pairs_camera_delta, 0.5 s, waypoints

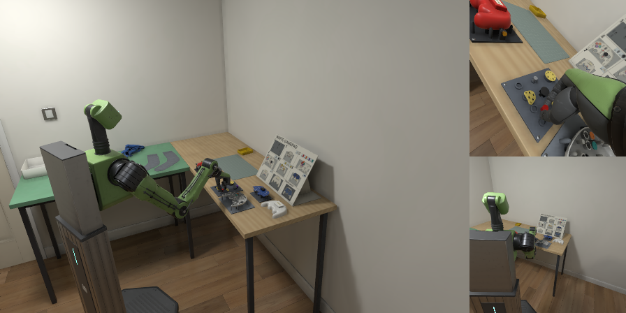R -72 189 1834, 4 92 38, 62 -32 71, 3, tips 15 33 125, 16 58 126, 7 44 73, -10 40 65. Base. Camera 892, -4 -92 -38

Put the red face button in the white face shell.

position x=+0 y=-8 z=-1 grip=-3 thumb thumb_x=+0 thumb_y=+2 thumb_z=+0 index index_x=+0 index_y=-2 index_z=-1 middle middle_x=+0 middle_y=+0 middle_z=-2 ring ring_x=+0 ring_y=+0 ring_z=-1 | base forward=+0 left=+0 turn_left=+0.0
